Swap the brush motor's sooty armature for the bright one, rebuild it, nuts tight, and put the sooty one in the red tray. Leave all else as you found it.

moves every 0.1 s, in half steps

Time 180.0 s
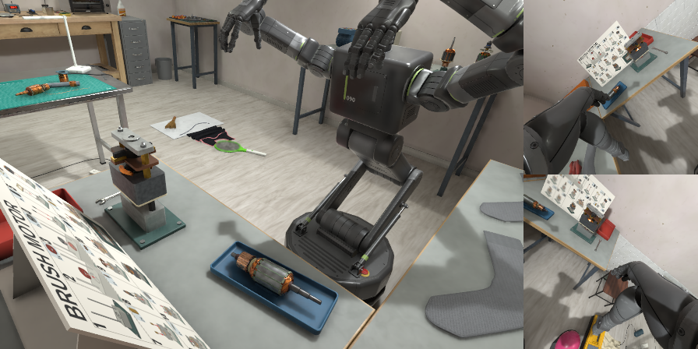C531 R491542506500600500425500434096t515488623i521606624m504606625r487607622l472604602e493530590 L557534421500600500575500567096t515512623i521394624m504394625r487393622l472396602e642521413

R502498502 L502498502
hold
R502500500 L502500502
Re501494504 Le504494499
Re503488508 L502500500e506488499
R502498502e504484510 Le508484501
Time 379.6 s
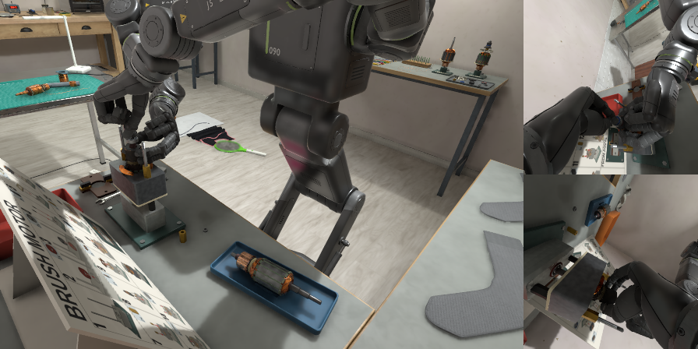C531 R441577393447517417584500446025t515524624i524564625m506564625r490543556l478542551e408528501 L440566392494600500594506467000t509449621i520457621m506456574r490460566l478461559e531488351

L502498502500486498500t504514502i500485504r501500500
L502492502502482498500t503527503i499474505m500501501r500500501l501500500
L500490500502480498500t502529503i498472505
L502492500499478496500t502520502l500500501
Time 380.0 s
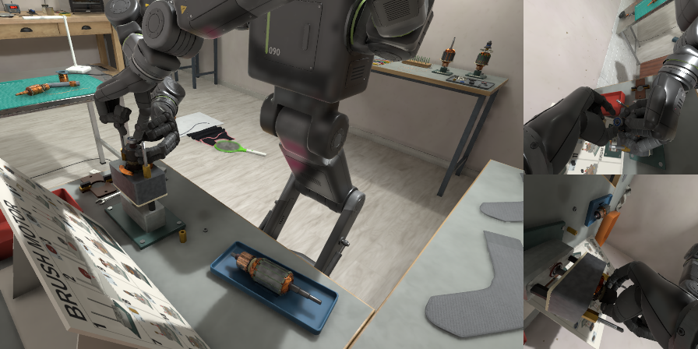C531 R442577393447517417584500446025t515524624i524564625m506564625r490543556l478542551e408528501 L440565392495600500598505478015t512474624i519432626m506457574r490460566l479461559e530485353

L502490500499478496500t501508500
L502490502500478498500i498498500
L502490500500478498500t502500500
L502490500500478498500i498500500
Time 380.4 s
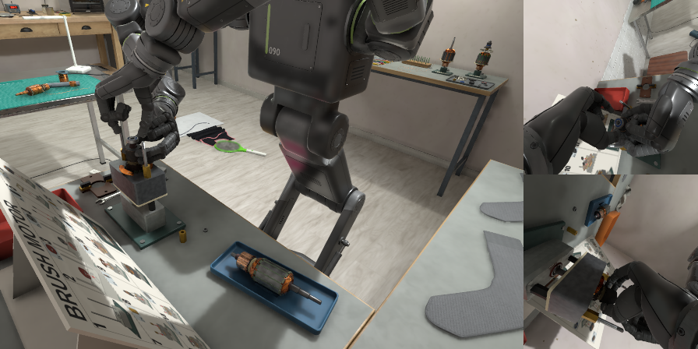C531 R442577393447517417584500446025t515524624i524564625m506564625r490543556l478542551e408528501 L440563392498600499600502493021t513478624i517428626m506457575r490460566l478461560e528481356

L502490500502478498500e496504501
L502490502501478496500e496508499
L504492499501480496500t501500501
L502492500500486498500i499501500
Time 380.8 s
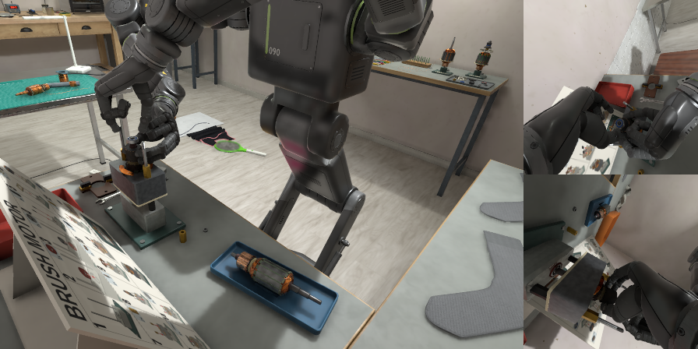C531 R442577393447517417584500446025t515524624i524564625m506564625r490543556l478542551e408528501 L440562392500600500600500508020t514478624i516428626m506457575r490460566l478461560e527482357

Li499501499
Lt501500500
hold
hold
L504498499
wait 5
L506508499
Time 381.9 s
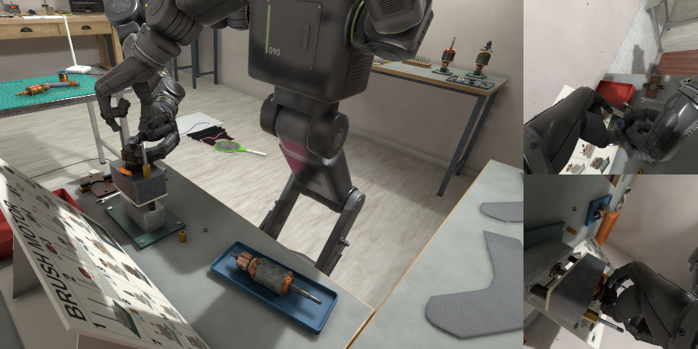C531 R442577393447517417584500446025t515524624i524564625m506564625r490543556l478542551e408528501 L440562392500600500600500509020t515478624i515429625m506457575r490460566l478461560e527481357

L506520501e496524490
L508526501e497534484
L506526501e497536484
L504520499
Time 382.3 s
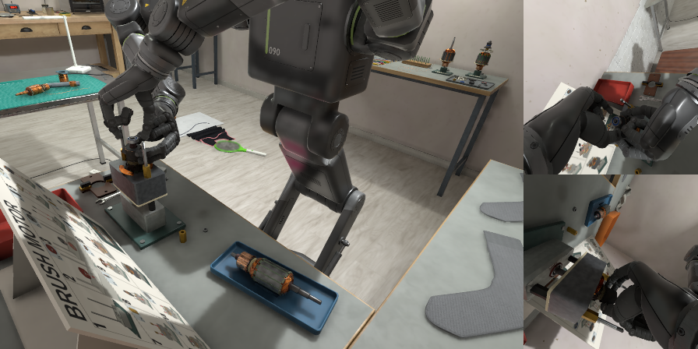C531 R442577393447517417584500446025t515524624i524564625m506564625r490543556l478542551e408528501 L441566392500600500600500509020t515478624i515429625m506457575r490460566l478461560e526486355

L502516500
L502508502
L504502501
hold
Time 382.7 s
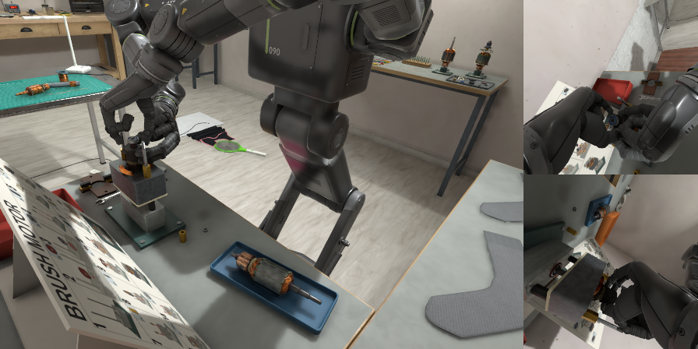C531 R442577393447517417584500446025t515524624i524564625m506564625r490543556l478542551e408528501 L441569392500600500600500509020t515477624i515429625m506457575r490460566l478461560e526488354

hold
hold
Lt501495500i500504500
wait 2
L502498500t500496500i500504500
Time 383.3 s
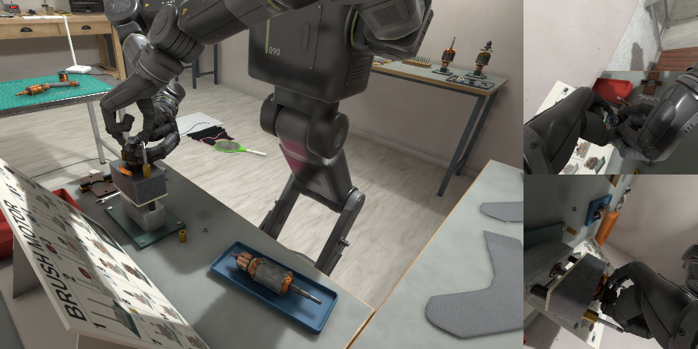C531 R442577393447517417584500446025t515524624i524564625m506564625r490543556l478542551e408528501 L441569392500600500600500509013t515473624i515433625m506457575r490460566l478461560e526488354

Lt500496500i500504500
Lt500496500i500504500
Lt500501500i500504500
Li500504500
Rt504528491 Lt500493498i500505498m500500499l501500499
Lt501482495i502515495m500500497r500500497l501500498
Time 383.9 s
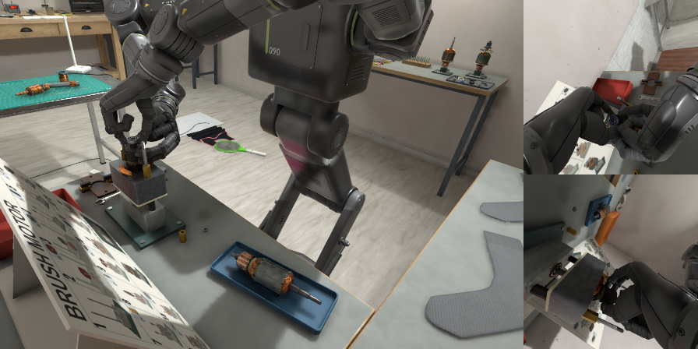C531 R442577393447517417584500446025t515524624i524564625m506564625r490543556l478542551e408528501 L440569392500600500600500509009t515471624i515437625m506457574r490460566l479461560e526488354

Lt502473490i504523490l501500497
Lt503472489i505525489m500500497r500500497
Li505525489m500500497r500500497l501500497
Lm500500497r500500497
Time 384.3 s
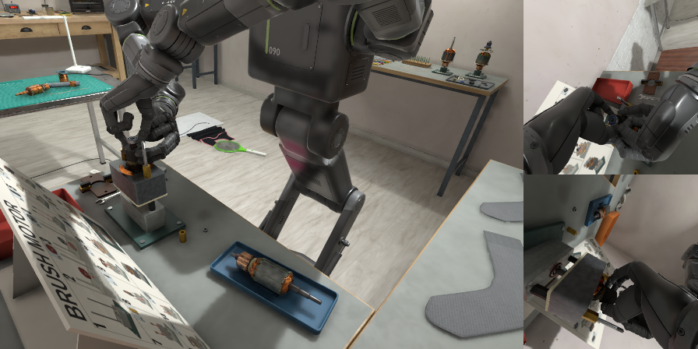C531 R442577393447517417584500446025t515524624i524564625m506564625r490543556l478542551e408528501 L441569392500600500600500509006t515468624i515438625m506456570r490460562l479461556e526489354

Lm500500497r500500497l501500498
Lm500500497r500500497l500500498
hold
Lm500500497r500499497l500499498
R502500500
R502502500 Lm500500497
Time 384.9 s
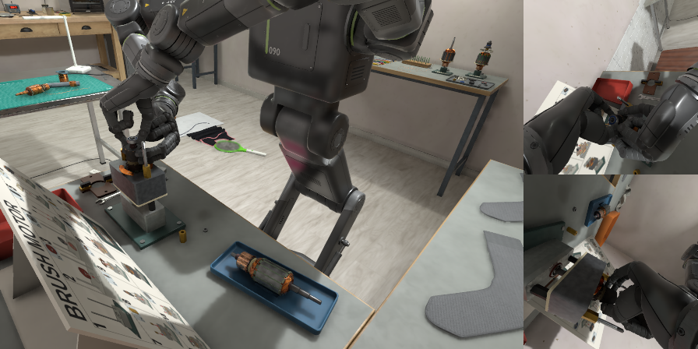C531 R442577393447517417584500446025t514524624i524564625m506564625r490543556l478542551e408528501 L441569392500600500600500509006t515468624i515438625m507456566r490460558l479460553e526488354

Lm500499498r500499499l500499499
hold
hold
L502496500501498492500t505462481i507536480r499499499l500499499
L500496500504498487500t506457477i509540476m500500499
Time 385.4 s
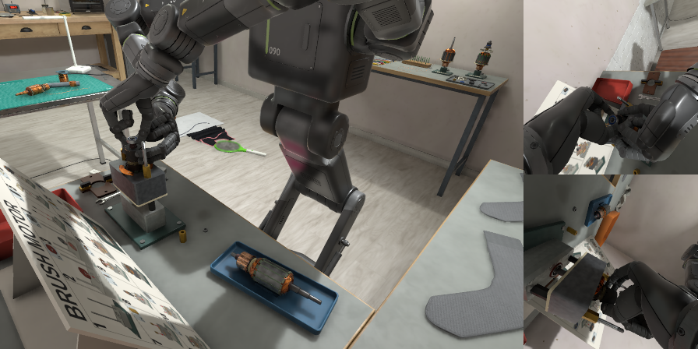C531 R442577393447517417584500446025t514524624i524564625m506564625r490543556l478542551e408528501 L441569392502600500600498509006t515468624i515438625m507455563r490459557l478459551e525488355

L500494500509500493500t506456475i509541474r499499499
L504492497511500506500t507456475i509542474r500499499
R504502499 L506492497506500515500
L508492499501500518500
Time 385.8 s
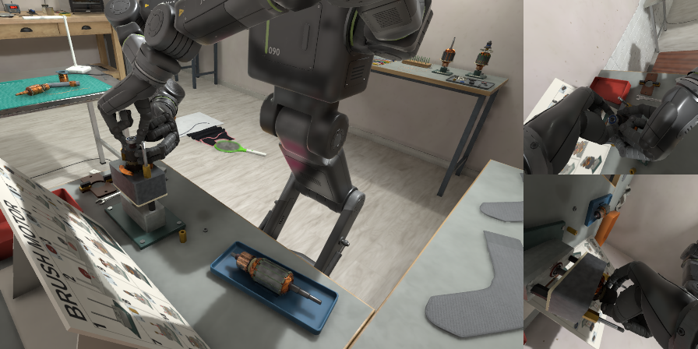C531 R441577393447517417584499446025t514524624i524564625m506564625r490543556l478542551e408528501 L441569392501600506600498510005t514467624i516438625m507455563r490457556l478458551e527490353

L505490503492500515500
L503488504485500510500
L501488504482500501500
L501488504485500492500e481484519
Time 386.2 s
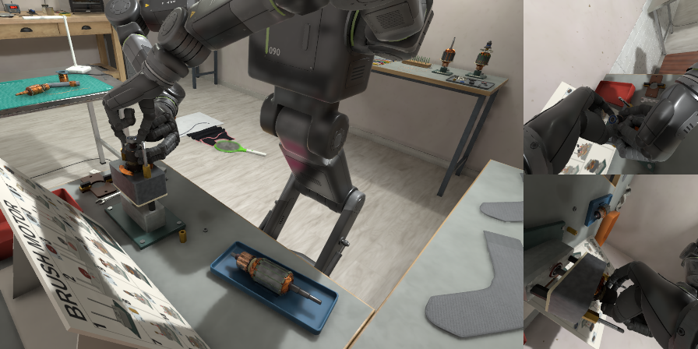C531 R442577393447517417584499446025t514524624i524564625m506564625r490543556l478542551e408528501 L441568392494600498599506509005t514467624i516438625m507455563r490457556l478458551e527489353

L500490502492500485500e482494515
L500488500499500482500e485500510
L500488498508500487500
Rt506528491 L500488498515500492500
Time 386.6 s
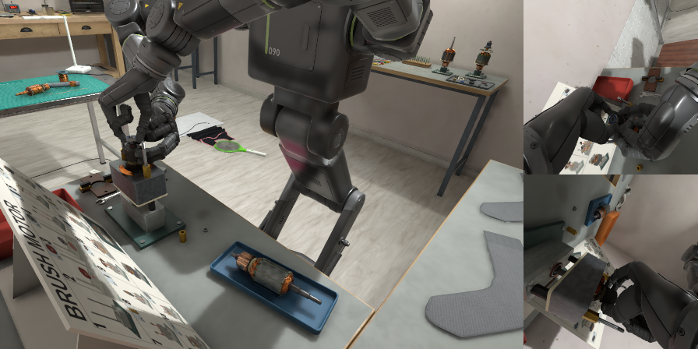C531 R441577393447517417584499446025t514524624i524564625m506564625r490543556l478542551e408528501 L441567392505600496599495509005t514466624i515437625m507455563r490457556l478458551e524489355

L502490498518498501500
L506490497516498510500
L508492497508500515500
L508496499501500516500t508459477i510544473
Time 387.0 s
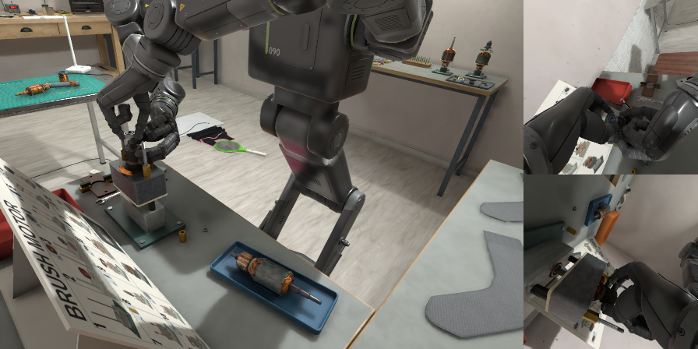C531 R442577393447517417584500446025t514524624i524564625m506564625r490543556l478542551e408528501 L441566392501600506600499510005t515465623i515436625m507455563r490457556l478458551e528492351

L507498503492500513500
L505498505485500510500
L503496504482500501500
L500494502485500492500
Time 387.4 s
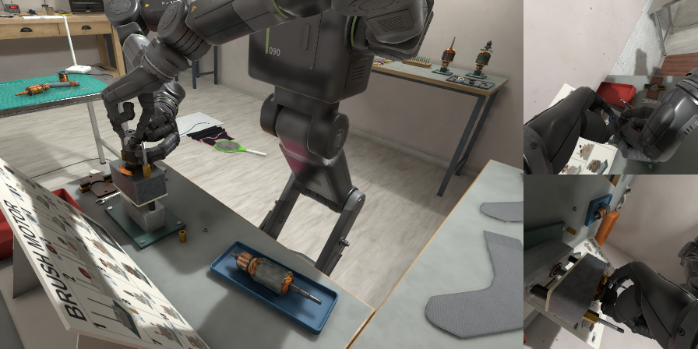C531 R442577393447517417584500446025t514524624i524564625m506564625r490543556l478542551e408528501 L441565392494600498599506509004t519465623i515436625m507455563r490457556l478458551e528491352

L500496502491500483500t502460477e476472526
L500496500499498482500
L500494500502500489500
L502492498506500499500
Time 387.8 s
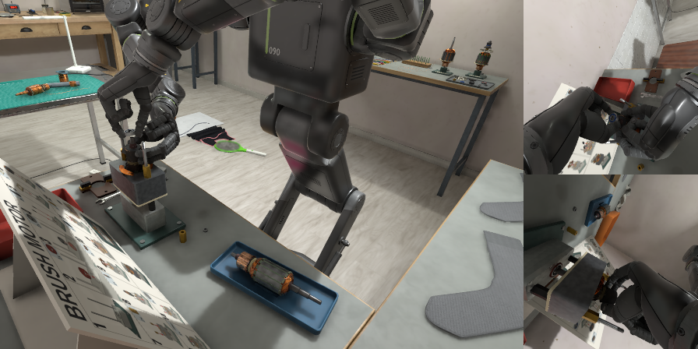C531 R442577393447517417584500446025t514524624i524564625m506564625r490543556l478542551e408528501 L441565392504600495599496510004t519465623i515436625m507455563r490457556l478458551e525487355

L504492497507500505500i510546472
L504494497507500505500
L504490499505500505500t502461478
L504486499
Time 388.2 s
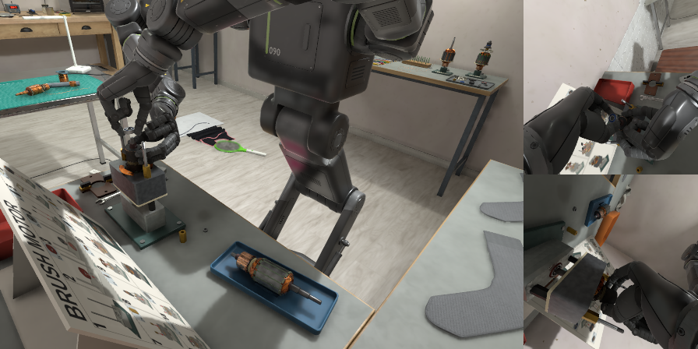C531 R442577393447517417584500446025t514524624i524564625m506564625r490543556l478542551e408528501 L441564392501600499600499509004t518464623i515436625m507455563r490457556l478458551e527488353

L504482499
L502482502502500502500
L502486500
hold
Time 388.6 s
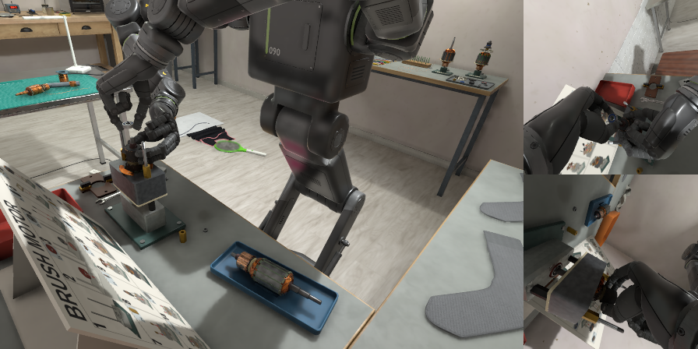C531 R442577393447517417584500446025t514524624i524564625m506564625r490543556l478542551e408528501 L441561392500600500600500509004t516464623i515435625m507455563r490457556l478458551e528487353

hold
hold
hold
hold
